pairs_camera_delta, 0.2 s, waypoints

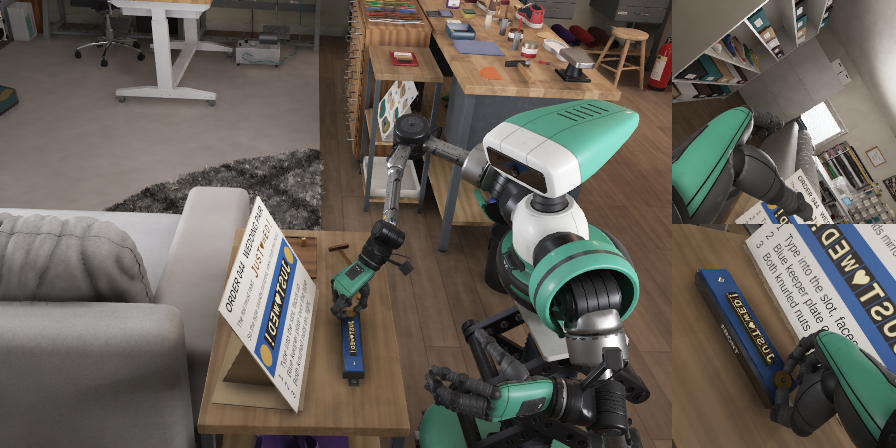R 32 222 1521, -5 84 53, -85 25 -47, 9, tips 16 29 107, 18 63 108, 6 44 68, -10 40 61, -21 40 55. L 183 193 927, -70 -50 50, 70 -36 62, 96, tips 15 12 123, 21 -106 124, 4 -106 125, -13 -107 122, -28 -104 102. Base. Camera 1029, 6 -84 -54

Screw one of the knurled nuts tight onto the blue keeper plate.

R: position x=+1 y=+0 z=+2 rotation rx=-0.8 ry=+12.2 rz=+7.8 grip=-9 thumb thumb_x=+5 thumb_y=+23 thumb_z=-13 index index_x=+5 index_y=-23 index_z=-16 middle middle_x=+0 middle_y=+0 middle_z=-2 ring ring_x=+0 ring_y=+0 ring_z=-2 little little_x=+0 little_y=-1 little_z=-1 | L: position x=+0 y=+0 z=+0 | base forward=+0 left=+0 turn_left=+0.0
